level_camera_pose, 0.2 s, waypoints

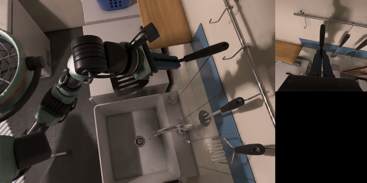R 96 456 225, 76 60 24, 31 0 -95, 8. Camera 1278, 0 95 30, 100 0 0
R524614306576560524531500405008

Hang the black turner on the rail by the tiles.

R526615302576560525531500405000
